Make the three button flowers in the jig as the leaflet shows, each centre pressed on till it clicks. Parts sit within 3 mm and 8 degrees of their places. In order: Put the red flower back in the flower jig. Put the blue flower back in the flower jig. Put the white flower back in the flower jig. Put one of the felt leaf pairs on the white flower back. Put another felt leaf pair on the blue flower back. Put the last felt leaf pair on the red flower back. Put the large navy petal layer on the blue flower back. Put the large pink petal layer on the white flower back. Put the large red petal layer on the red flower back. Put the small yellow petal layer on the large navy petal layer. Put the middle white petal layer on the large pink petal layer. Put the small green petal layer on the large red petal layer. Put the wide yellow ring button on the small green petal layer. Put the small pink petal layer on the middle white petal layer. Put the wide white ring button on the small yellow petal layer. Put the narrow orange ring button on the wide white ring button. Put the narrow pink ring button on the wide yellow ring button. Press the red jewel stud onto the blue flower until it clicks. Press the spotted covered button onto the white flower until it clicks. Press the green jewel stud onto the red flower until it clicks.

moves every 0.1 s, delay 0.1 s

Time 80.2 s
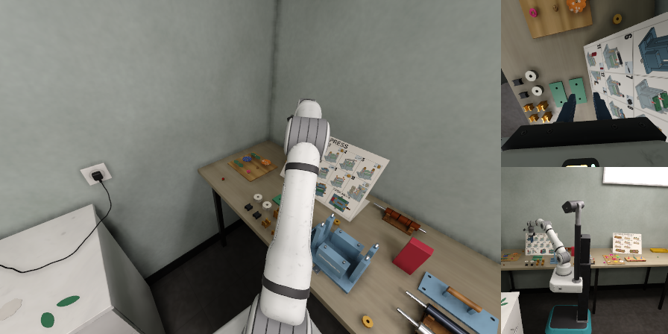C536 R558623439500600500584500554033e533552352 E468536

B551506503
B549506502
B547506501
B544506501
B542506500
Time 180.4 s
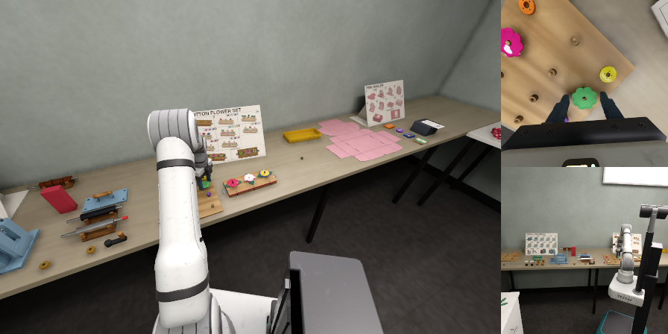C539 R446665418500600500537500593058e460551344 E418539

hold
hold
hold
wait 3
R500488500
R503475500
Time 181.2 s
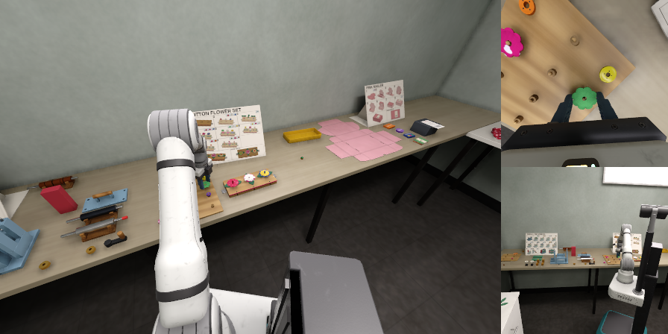C539 R446665418500600500537500593045e460551344 E418539

R515464500
R530464501
R546474501
R555487501
R559499500
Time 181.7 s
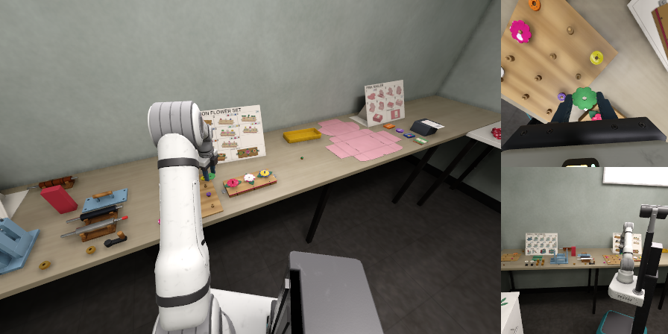C539 R460650419499600500537500593045e469544339 E418539

R555505500
R540511500
R523515500
R509512500
R503505500
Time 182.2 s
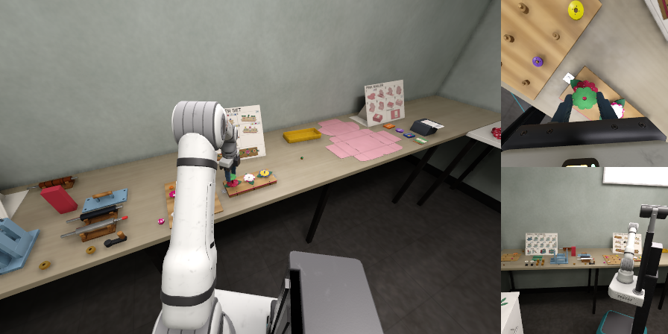C539 R480654419500600500537500593045e477546340 E418539

hold
R500500500
hold
R499501500
R499503500
R499505500
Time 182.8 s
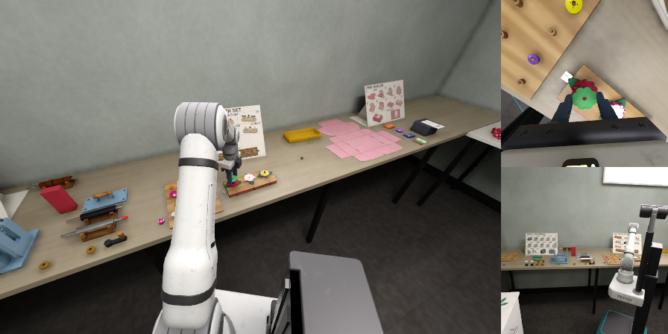C539 R481655419500600500537500593045e477546341 E418539

R500506500
R500506500
R500506500
R500506500
R500506500
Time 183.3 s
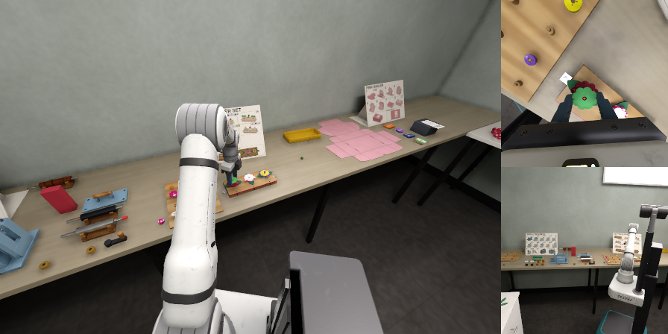C539 R481658419500600500537500593045e477547342 E418539

R500506500
R500506500
R500504500
R500501500500500500511
hold
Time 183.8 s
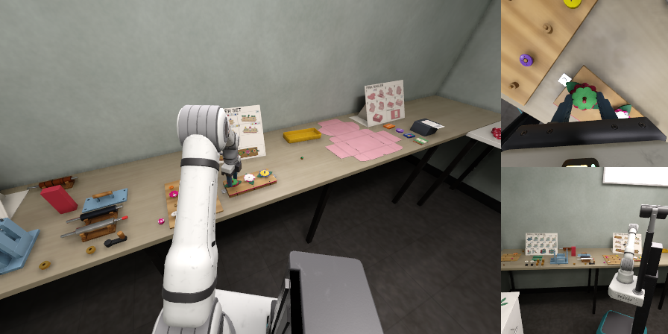C539 R481661419500600500537500593045e477549343 E418539

hold
R500500500
hold
hold
R500486500
R496474502500500500485
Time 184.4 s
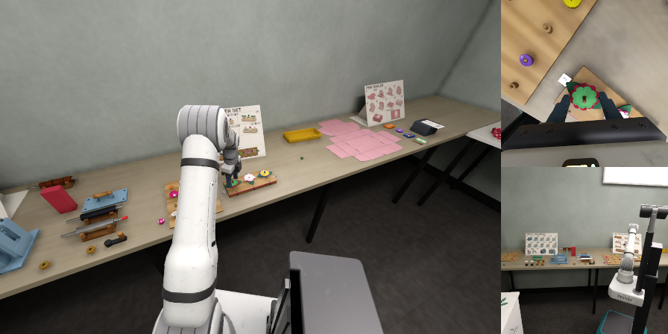C539 R481660419500600500537500593056e477548342 E418539

R478472508
R457482515500501500500
R442491521
R437497523499501500500
R437505523499501500500
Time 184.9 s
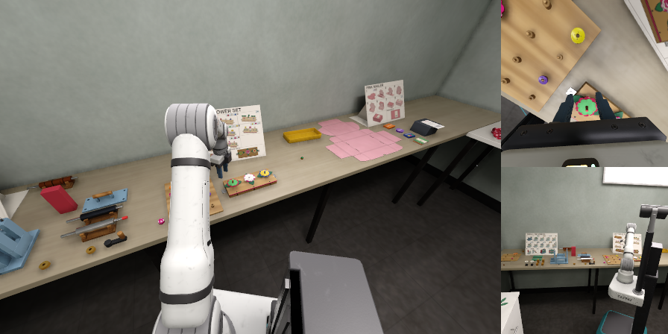C539 R463650425500600500538500593041e467550344 E418539

R441512522500501500500
R458519515
R477522508501501500500
R492516503
hold
